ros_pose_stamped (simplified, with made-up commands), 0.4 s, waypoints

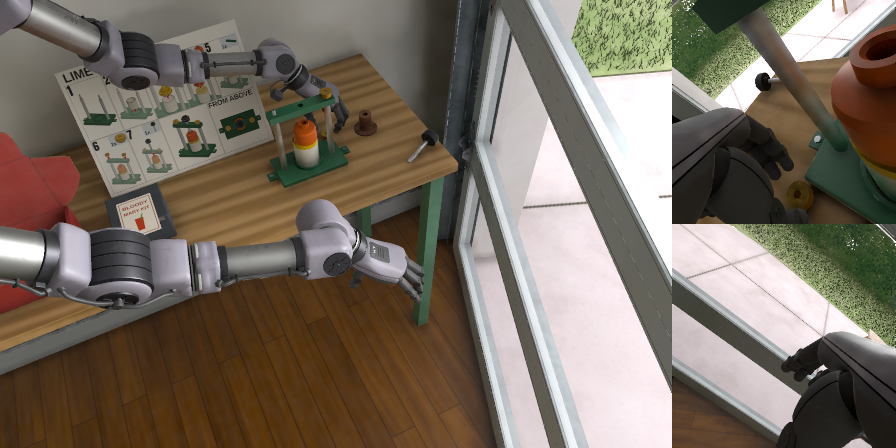R 622 24 63, 0 0 -100, 100 0 0, 96, tips 15 -12 123, 26 105 124, 5 106 125, -16 106 122, -40 102 103. L 522 517 36, 0 0 -100, -99 13 0, 38, tips 15 -20 124, 23 -73 125, 5 -73 125, -11 -40 66, -27 -37 60. Base. Camera 566 -571 961, -3 64 -77, 100 -4 -7
right_pose: {position: {x: 0.6219, y: 0.0236, z: 0.0634}, orientation: {x: -0.707, y: -0.707, z: 0.000, w: 0.000}}
right_gripper: {position: 0.0960}
right_thumb: {thumb_x: 0.0150, thumb_y: -0.0121, thumb_z: 0.1231}
right_index: {index_x: 0.0259, index_y: 0.1054, index_z: 0.1244}
right_middle: {middle_x: 0.0050, middle_y: 0.1063, middle_z: 0.1253}
right_ring: {ring_x: -0.0161, ring_y: 0.1062, ring_z: 0.1217}
right_little: {little_x: -0.0397, little_y: 0.1020, little_z: 0.1032}
left_pose: {position: {x: 0.5220, y: 0.5168, z: 0.0361}, orientation: {x: -0.659, y: 0.752, z: -0.001, w: 0.002}}
left_gripper: {position: 0.0378}
left_thumb: {thumb_x: 0.0151, thumb_y: -0.0203, thumb_z: 0.1244}
left_index: {index_x: 0.0228, index_y: -0.0730, index_z: 0.1252}
left_middle: {middle_x: 0.0050, middle_y: -0.0731, middle_z: 0.1248}
left_ring: {ring_x: -0.0113, ring_y: -0.0403, ring_z: 0.0661}
left_little: {little_x: -0.0270, little_y: -0.0374, little_z: 0.0595}
base: {forward: 0.0000, left: 0.0000, turn_left: 0.000}

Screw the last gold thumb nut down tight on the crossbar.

right_pose: {position: {x: 0.6219, y: 0.0233, z: 0.0635}, orientation: {x: -0.707, y: -0.707, z: 0.000, w: 0.000}}
left_pose: {position: {x: 0.5228, y: 0.5170, z: 0.0154}, orientation: {x: -0.657, y: 0.754, z: 0.001, w: 0.000}}
left_gripper: {position: 0.0168}
left_thumb: {thumb_x: 0.0152, thumb_y: -0.0332, thumb_z: 0.1244}
left_index: {index_x: 0.0217, index_y: -0.0617, index_z: 0.1252}
left_middle: {middle_x: 0.0050, middle_y: -0.0620, middle_z: 0.1248}
left_ring: {ring_x: -0.0114, ring_y: -0.0401, ring_z: 0.0653}
left_little: {little_x: -0.0272, little_y: -0.0374, little_z: 0.0596}
